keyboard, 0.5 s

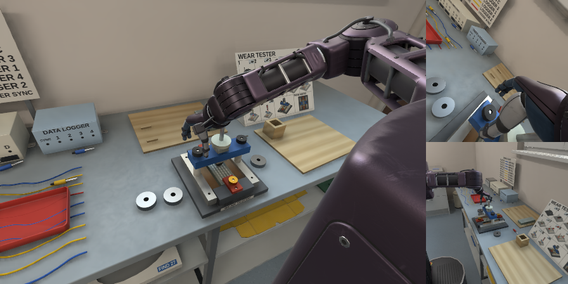R -18 356 448, -2 100 3, -63 -3 78, 71, tips 13 -2 105, 20 81 105, 5 81 105, -8 34 56, -18 33 50. Base. Camera 514, 4 61 79, 100 -7 0

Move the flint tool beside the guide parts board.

> d59 r2 w31 i1 e9
